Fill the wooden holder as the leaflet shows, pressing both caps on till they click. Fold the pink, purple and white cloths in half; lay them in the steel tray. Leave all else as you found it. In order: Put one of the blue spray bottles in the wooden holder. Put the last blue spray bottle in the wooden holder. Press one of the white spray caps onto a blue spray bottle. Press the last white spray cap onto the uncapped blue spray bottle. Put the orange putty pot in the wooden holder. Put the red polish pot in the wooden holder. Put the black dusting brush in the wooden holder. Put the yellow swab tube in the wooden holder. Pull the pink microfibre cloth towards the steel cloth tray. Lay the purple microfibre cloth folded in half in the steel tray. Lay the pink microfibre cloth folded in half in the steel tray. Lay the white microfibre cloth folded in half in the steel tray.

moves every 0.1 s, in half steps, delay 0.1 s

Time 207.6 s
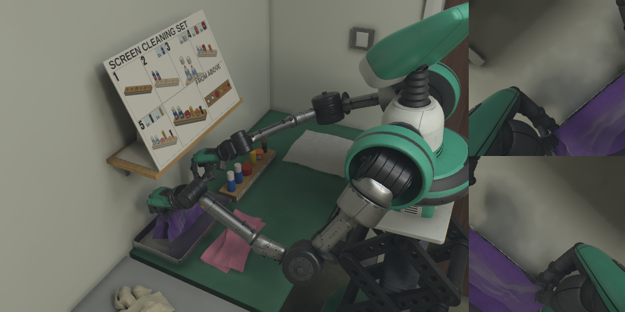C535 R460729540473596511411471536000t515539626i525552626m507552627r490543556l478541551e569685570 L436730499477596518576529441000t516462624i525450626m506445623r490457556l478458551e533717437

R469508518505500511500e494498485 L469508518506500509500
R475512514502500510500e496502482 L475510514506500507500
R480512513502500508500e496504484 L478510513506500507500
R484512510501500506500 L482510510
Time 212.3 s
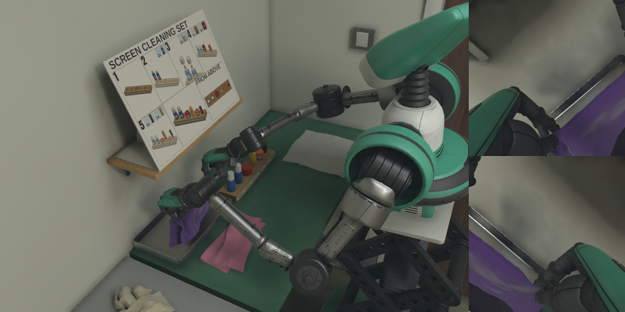C535 R473726533483598506409482537000t515539626i525552626m507552627r490543556l478541551e571683576 L450727492485598511577519439000t516462624i525450626m506445623r490457556l478458551e538718428

R520492487499498494500 L520492489497498497500
R522490487499498494500 L522490489497498495500
R523490486499500494500 L523490486495500495500
R525490486496500493500 L525490486495500495500
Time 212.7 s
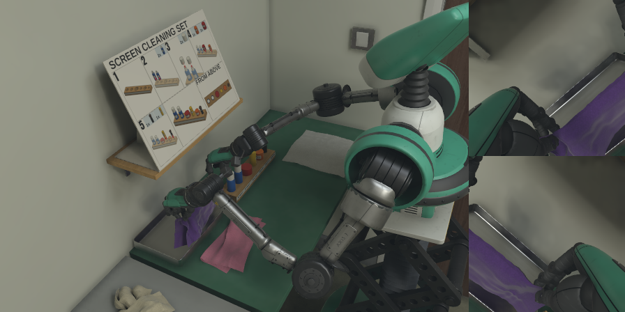C535 R478724530486599506408485536000t515539626i525552626m507552627r490543556l478541551e571683577 L454725489488599509578515439000t516462624i525450626m506445623r490457556l478458551e539718425

R527488485496500493500 L529490483494500493500
R529488483496500493500 L531488482494500493500
R525488486498500492500 L525488486496500493500
R518490490498500492500 L517490492497500495500
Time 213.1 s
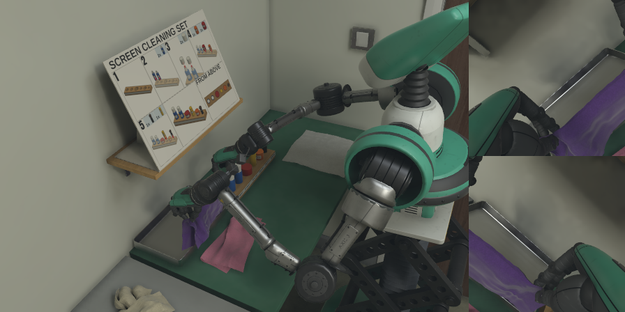C535 R484722527491600503408491537000t515539626i525552626m507552627r490543556l478541551e571683578 L460723486492600505579509439000t516462624i525450626m506445623r490457556l478458551e540717422

R500492500500500498500 L500490500500500498500
R483492508501500504500 L484492510503500503500
R473494517501500506500 L473496517503500505500
R470498520504500507500 L471498517503500505500
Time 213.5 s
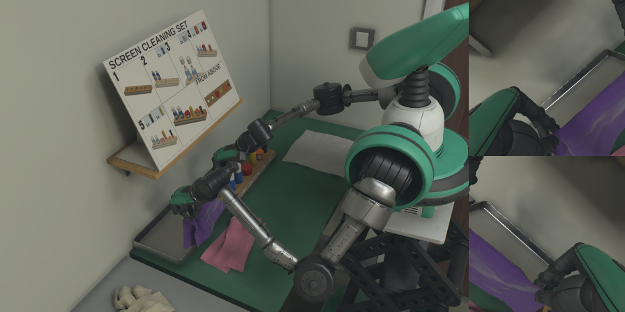C535 R481721528491599504408490537000t515539626i525552626m507552627r490543556l478541551e571682577 L458722487491599506579511439000t516462624i525450626m506445623r490457556l478458551e538716424

R471502517504500507500e498492499 L471502517503500505500
R477508514504500507500 L475508514506500507500
R478512511502500508500 L478512513506500507500
R482518510501500506500 L482516510503500505500
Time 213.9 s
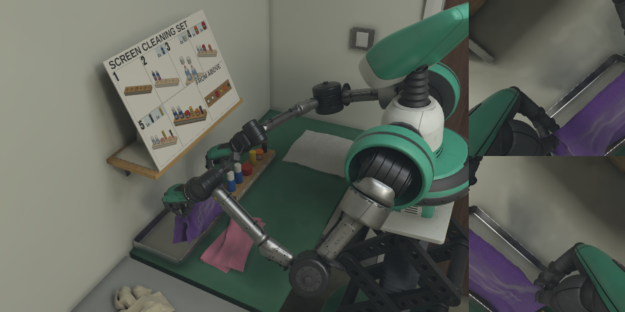C535 R476722531486599506408484536000t515539626i525552626m507552627r490543556l478541551e571681576 L452723490488599509578516440000t516462624i525450626m506445623r490457556l478458551e537717426

R484518510501500504500 L484516510503500503500
R486516510501500504500 L486518510503500503500
R488516509501500504500 L487516507503500503500
R489516507501500504500 L489516507503500503500
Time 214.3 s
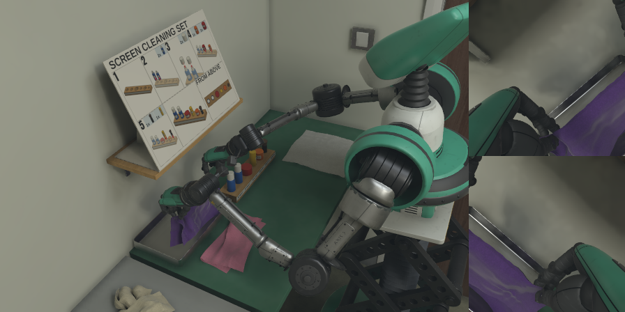C535 R472726533483598506409482536000t515539626i525552626m507552627r490543556l478541551e571683576 L449727492485598511578518440000t516462624i525450626m506445623r490457556l478458551e537718428

R491516504501500504500 L491514504
R493514504501500504500 L491514504501500504500
R495512503 L493512504
R495510503 L497510505
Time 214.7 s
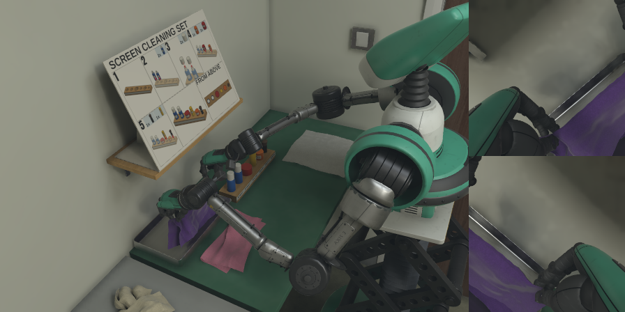C535 R471729534481598507409480536000t515539626i525552626m507552627r490543556l478541551e571684575 L447730493483598512577521440000t516462624i525450626m506445623r490457556l478458551e538718429

L499504502
hold
hold
hold
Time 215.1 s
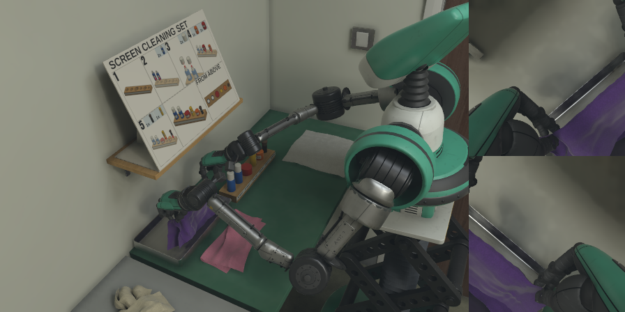C535 R470729534481598507409480536000t515539626i525552626m507552627r490543556l478541551e571685574 L446731494483598512577521440000t516462624i525450626m506445623r490457556l478458551e538718429

hold
hold
hold
R505502497 L507502496
R511504493 L512504491500500498500
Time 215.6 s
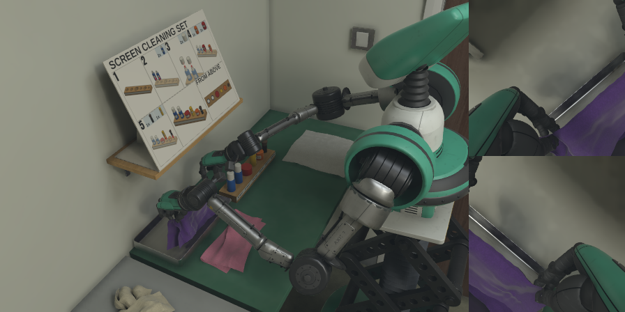C535 R470729534481598507409480536000t515539626i525552626m507552627r490543556l478541551e571685575 L446730493483598512577521440000t516462624i525450626m506445623r490457556l478458551e538718429

R516506490501500498500 L516506488499500496500
R516508488499502496500 L516506488
R513510487499502496500 L514510489499502496500
R510512489499500496500 L509510488497502497500
